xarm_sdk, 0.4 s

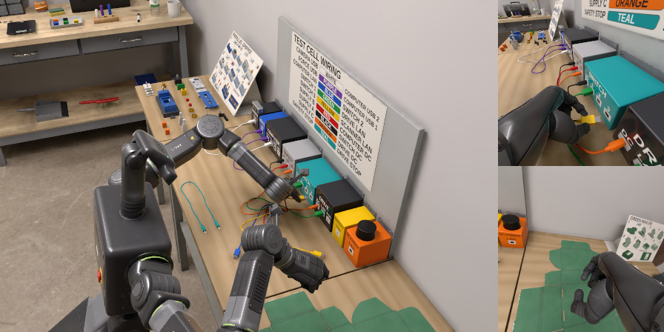R 418 -318 241, 13 22 -97, 87 -50 0, 8, tips 18 30 107, 18 64 108, 7 43 74, -10 41 66, -22 39 60. L 638 173 54, 55 0 -83, -4 -100 -2, 2, tips 16 -35 124, 21 -60 126, 6 -46 61, -10 -44 55, -22 -42 50. Base. Camera 5 -1016 1183, 28 75 -59, 94 -35 0
right.set_servo_cartesian([418.0, -318.2, 241.5, 179.8, -14.9, 60.1])
right.set_gripper_position(75)
right.move_thumb(17.7, 29.9, 106.7)
right.move_index(17.6, 63.7, 107.7)
right.move_middle(6.5, 43.0, 74.4)
right.move_ring(-9.9, 40.6, 65.7)
right.move_little(-21.7, 39.4, 59.5)
left.set_servo_cartesian([637.9, 173.3, 53.8, -178.5, -33.5, -3.2])
left.set_gripper_position(20)
left.move_thumb(15.6, -35.5, 124.0)
left.move_index(21.3, -59.7, 126.1)
left.move_middle(6.4, -45.7, 61.4)
left.move_ring(-10.5, -43.6, 55.2)
left.move_little(-22.1, -42.4, 49.9)
base.move(0.0, 0.0, 0.0)

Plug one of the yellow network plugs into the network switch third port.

right.set_servo_cartesian([418.4, -318.4, 241.2, 179.9, -14.8, 60.1])
right.move_index(17.6, 63.6, 107.7)
right.move_middle(6.5, 43.1, 74.6)
right.move_ring(-10.0, 40.2, 65.3)
right.move_little(-21.3, 39.4, 59.0)
left.set_servo_cartesian([634.5, 172.3, 54.6, -178.5, -33.4, -3.2])
left.set_gripper_position(0)
left.move_thumb(17.2, -54.6, 116.9)
left.move_index(18.8, -39.5, 117.5)
left.move_middle(6.4, -45.6, 62.3)
left.move_ring(-10.1, -43.2, 55.5)
left.move_little(-22.2, -41.5, 50.8)
